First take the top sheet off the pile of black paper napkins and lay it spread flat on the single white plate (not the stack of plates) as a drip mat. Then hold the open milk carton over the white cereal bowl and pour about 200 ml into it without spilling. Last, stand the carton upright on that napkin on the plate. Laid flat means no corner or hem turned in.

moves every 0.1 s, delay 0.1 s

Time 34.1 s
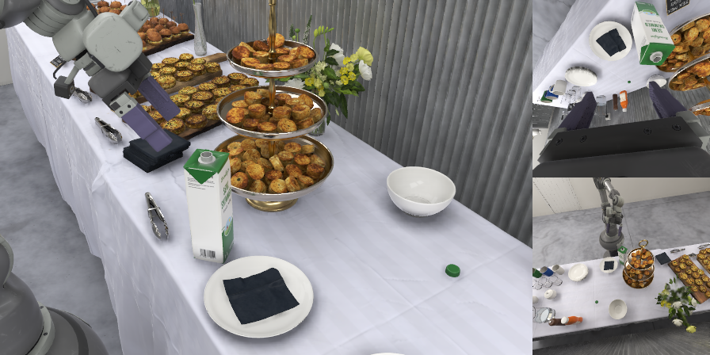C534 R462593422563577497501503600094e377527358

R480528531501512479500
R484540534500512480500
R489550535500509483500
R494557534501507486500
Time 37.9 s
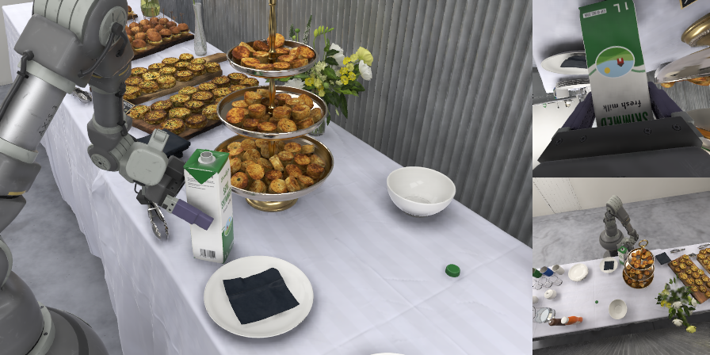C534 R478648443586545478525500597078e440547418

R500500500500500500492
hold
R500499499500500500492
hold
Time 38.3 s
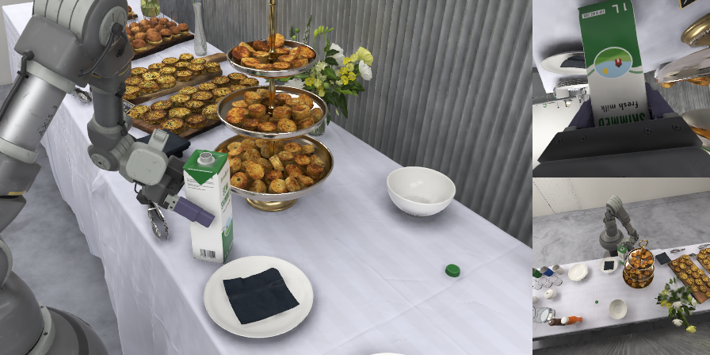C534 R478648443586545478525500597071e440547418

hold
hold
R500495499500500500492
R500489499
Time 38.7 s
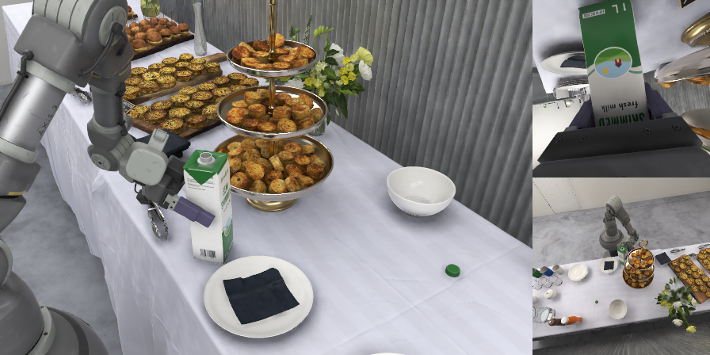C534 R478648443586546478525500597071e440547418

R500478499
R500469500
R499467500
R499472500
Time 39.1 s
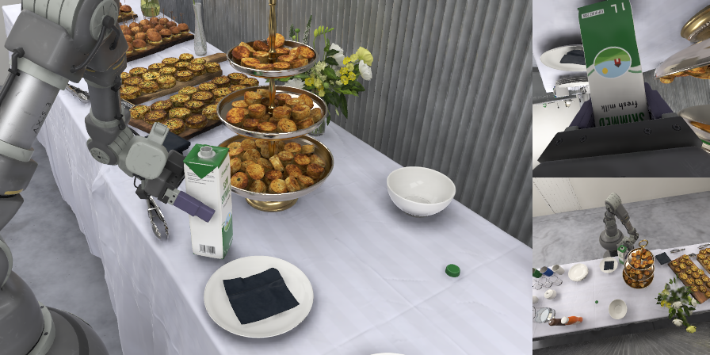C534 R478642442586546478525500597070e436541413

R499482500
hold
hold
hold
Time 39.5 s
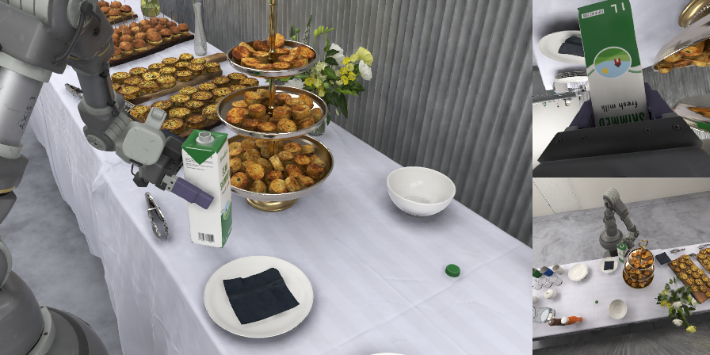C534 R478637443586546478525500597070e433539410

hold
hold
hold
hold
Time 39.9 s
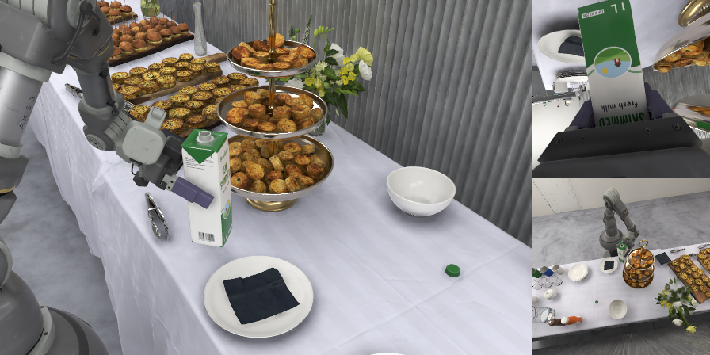C534 R478637443586546478525500597070e433539410

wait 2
R506498498500499500500
R514498496500498500500
R530498492500496499500
R544497488500494499500e512498481
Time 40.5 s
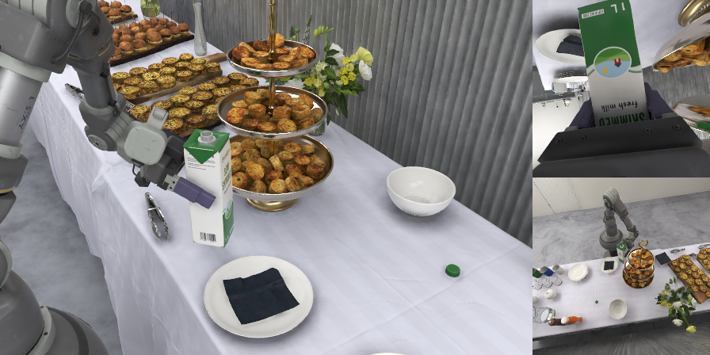C534 R481637442586546479524500597070e434538409

R557497485500492500500
R565497483500491500500
R569497482500490500500
R570497483500490499500
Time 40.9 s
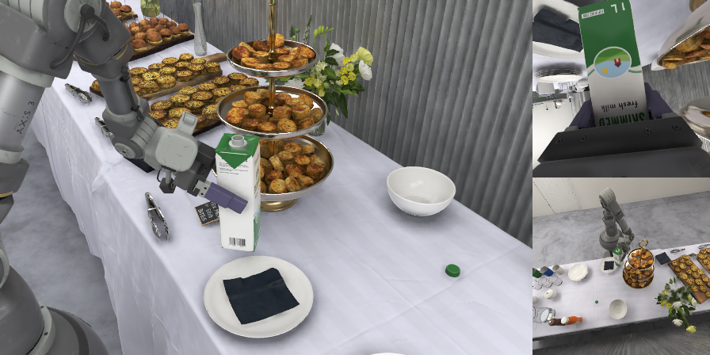C534 R501637437588546487514500599070e439538402

R571497484499490499500
R571497486498490499500
R572497489497490499500
R572496492496490499500
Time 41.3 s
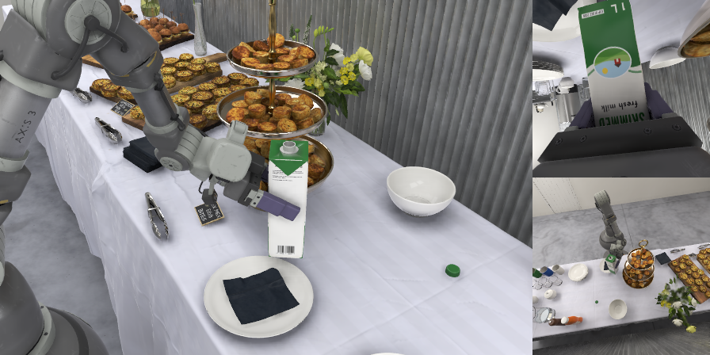C534 R524637433589545496504501600070e446540395

R573497497494489499500
R573496501493489498500
R573496505492489498500
R573496509491490498500
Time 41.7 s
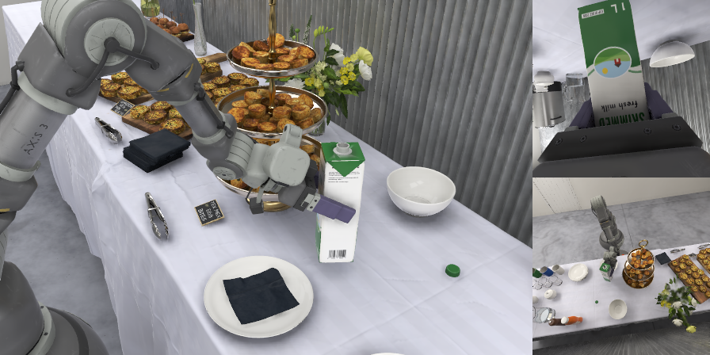C534 R544637433589545503494506600070e455546393

R572496512490490497500
R571496516489490497500
R570495520488490496500
R570495523487490496500
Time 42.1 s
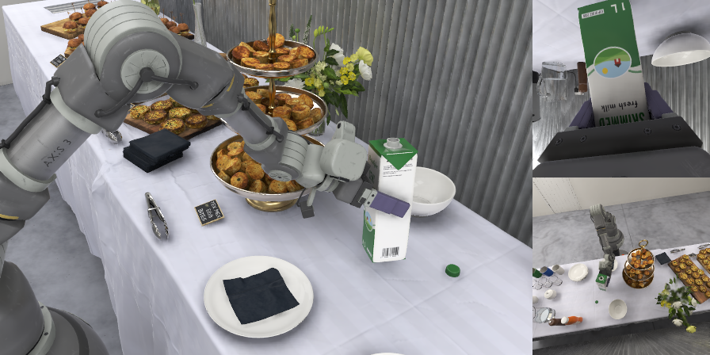C534 R570637437589544508482519597070e464556396

R569495525486490496500
R567496526485490496500
R562498526483490495500
R555500526481491493500
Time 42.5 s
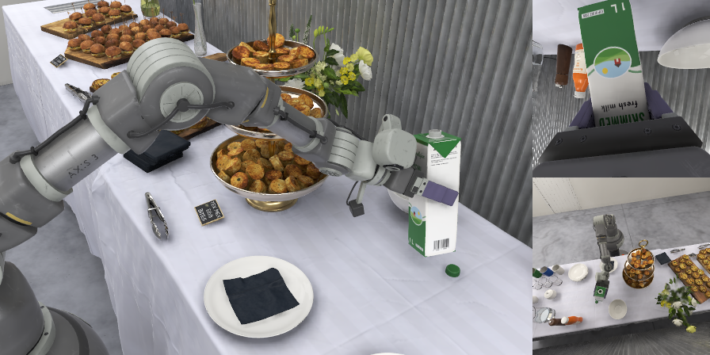C534 R592638444590543510474535590070e472572405

R541503524478492492500
R527506521477494491500
R514509516476496491500
R507512510476498491500
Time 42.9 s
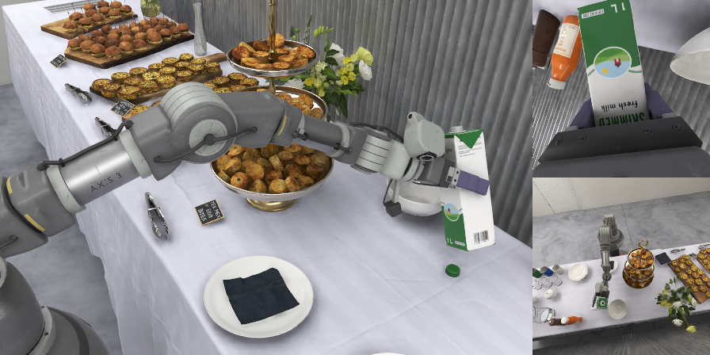C534 R602640450592538507471554579070e476589412

R503514503476499491500
R502515497476500491500
R502516493477500491500
R503515491479500491500
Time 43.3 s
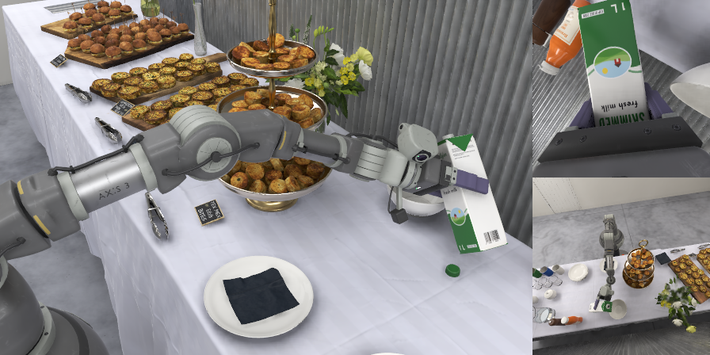C534 R604646450596529498477577559070e476599417

R503512492483500493500
R502507493488500495500
R500503495493500497500
hold
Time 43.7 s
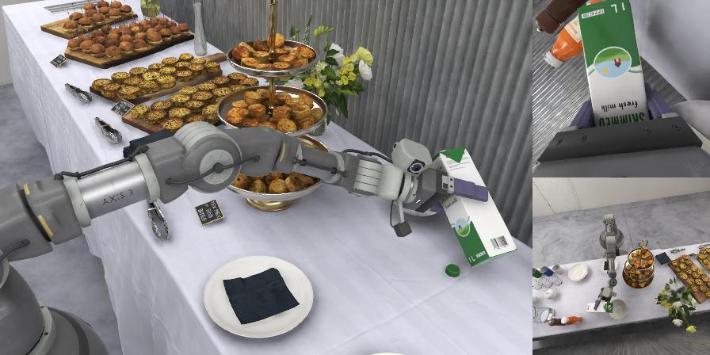C534 R605650448597523494482586547070e476605419

hold
hold
hold
hold
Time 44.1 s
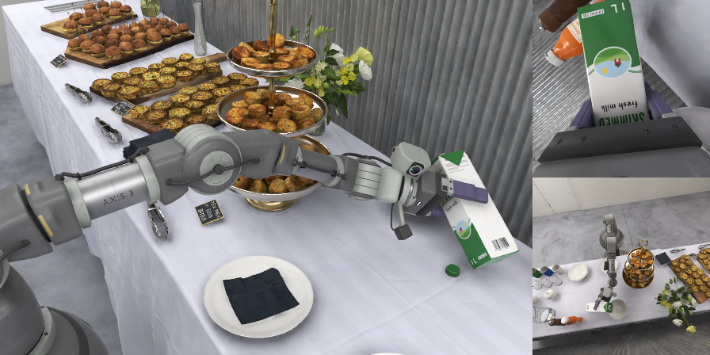C534 R605650448597523494483587546070e476605419

hold
hold
R499496499
hold
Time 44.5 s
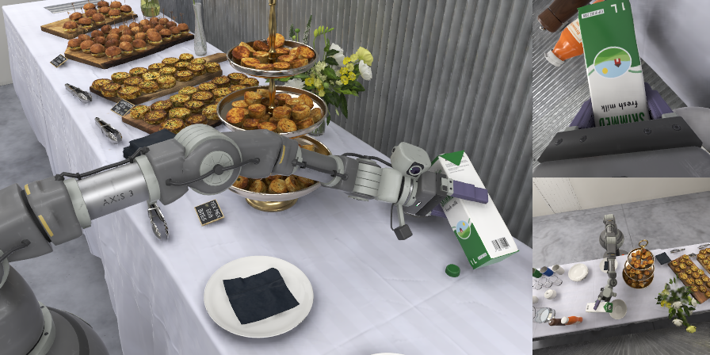C534 R605650448597523494483587546070e476605419

hold
hold
hold
R499498499497500499500
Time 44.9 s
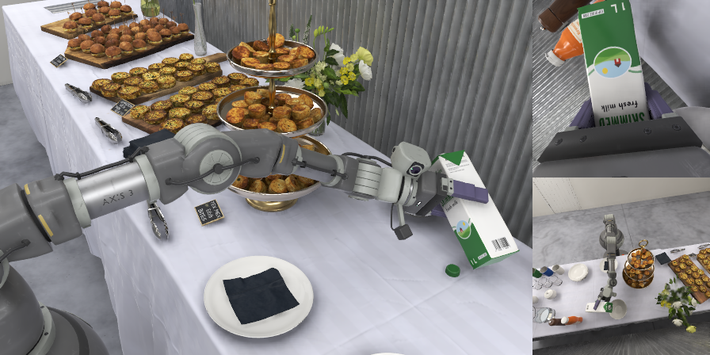C534 R605650448597523494483587546070e476605419

R499500499495500498500
R500503498492500496500
R501505498488500495500
R501505497484500493500
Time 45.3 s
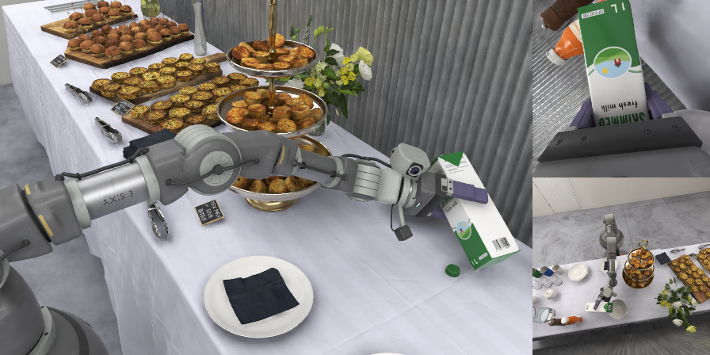C534 R605651447598520493484590541070e476607420

R501502496482500492500
R501499496482500492500
R501494496483500493500
R501491497486500494500
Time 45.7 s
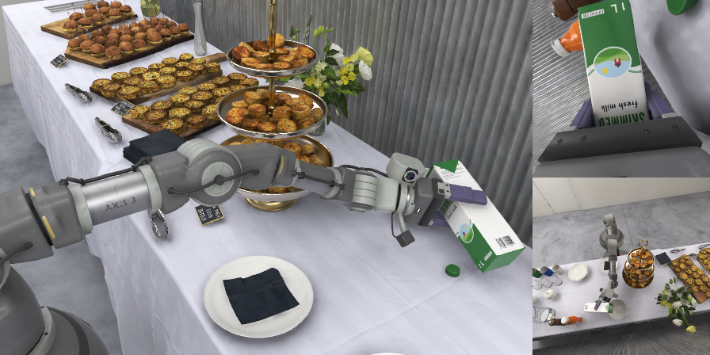C534 R606653446599511490491597524070e476614421

R500491497488500496500
R500491498491500497500
R499492498493500497500
R499494499
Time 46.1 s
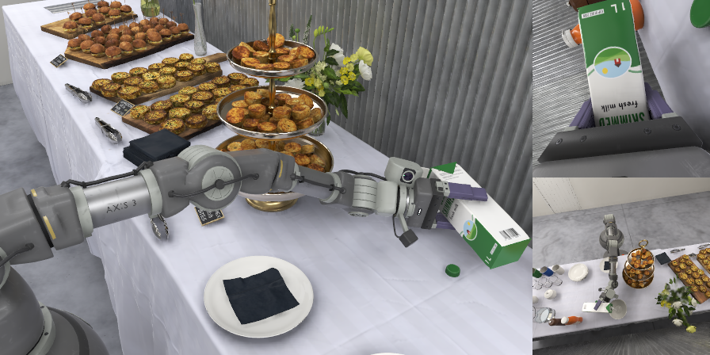C534 R606651445599506489495599512070e476615421

R499496499497500498500
hold
hold
hold
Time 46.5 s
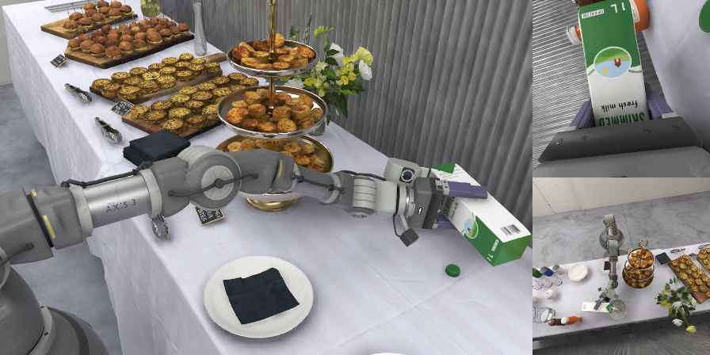C534 R606650445599504489497600509070e476615421

hold
hold
hold
hold
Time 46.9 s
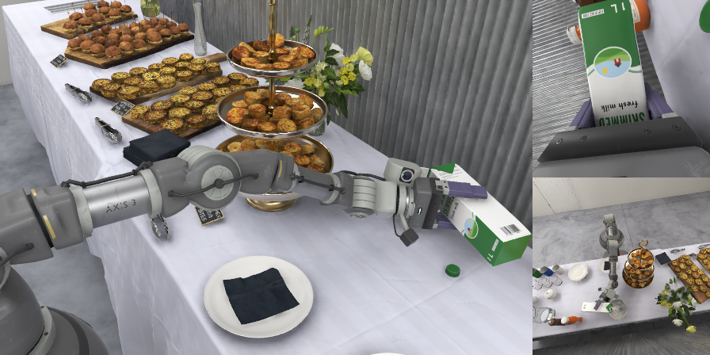C534 R606650445599504489497600509070e476615421

hold
hold
hold
hold
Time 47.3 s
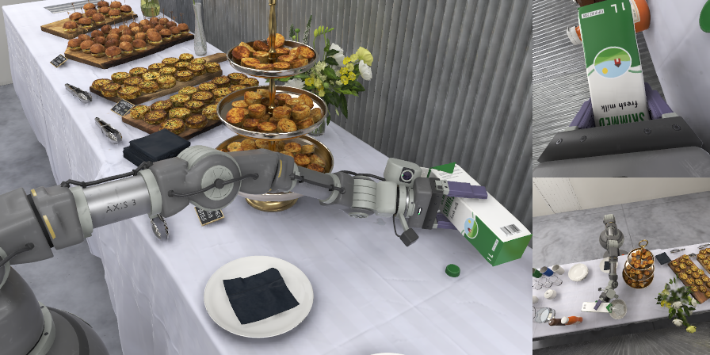C534 R606650445599504489497600509070e476615421

hold
hold
hold
hold
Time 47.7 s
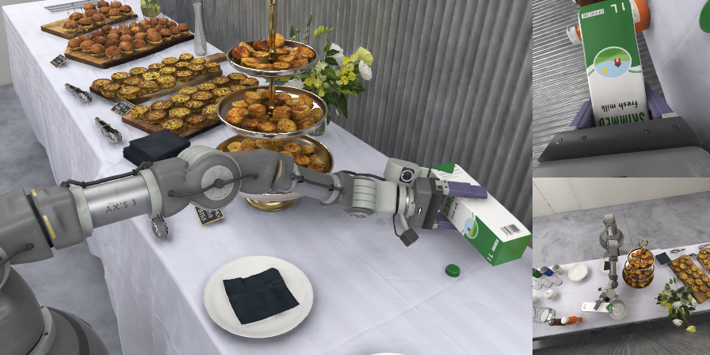C534 R606650445599504489497600509070e476615421

hold
hold
hold
hold
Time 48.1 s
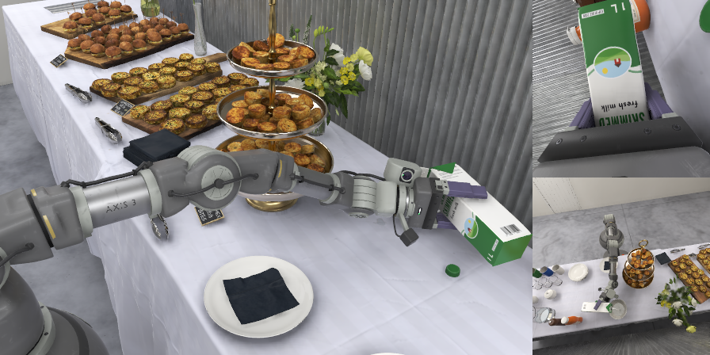C534 R606650445599504489497600509070e476615421

hold
R500496500499500499500
R500496500498500499500
R500495500497500499500
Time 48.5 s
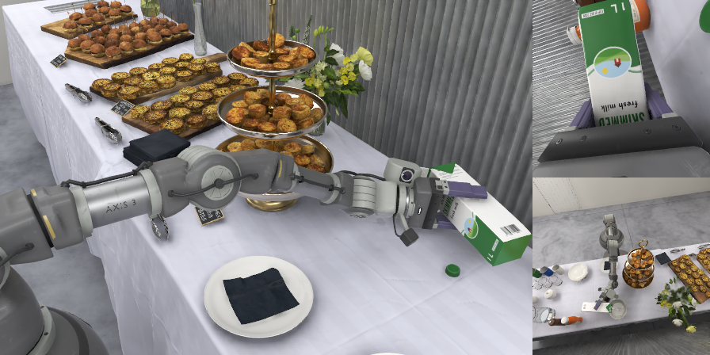C534 R606650445599504488497600508070e476615421

R499495500497500499500
hold
hold
hold
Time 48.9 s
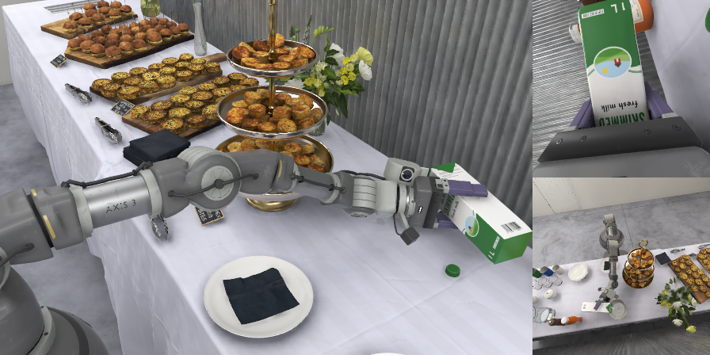C534 R606649445599503488498600506070e476615421

hold
hold
hold
hold
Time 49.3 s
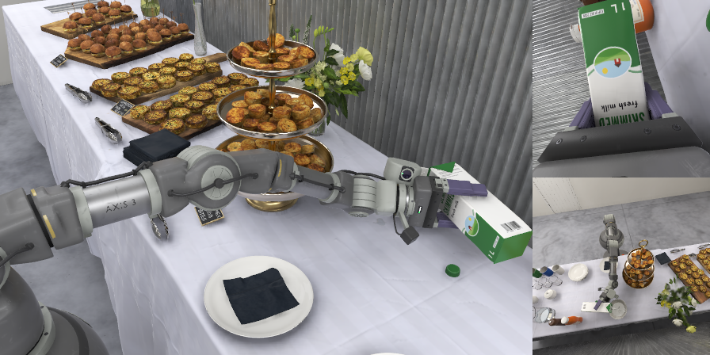C534 R606649445599503488498600506070e476615421

hold
hold
hold
hold
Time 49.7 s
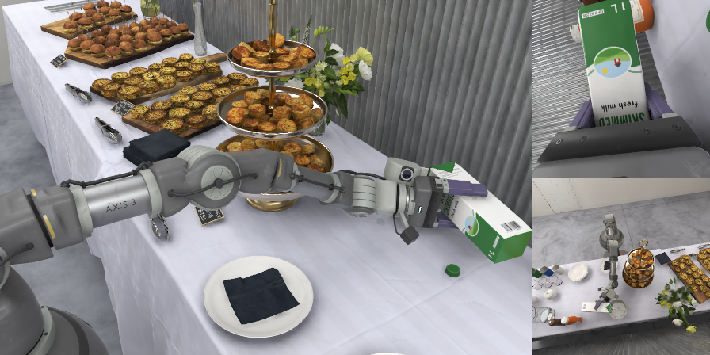C534 R606649445599503488498600506070e476615421

hold
hold
hold
hold
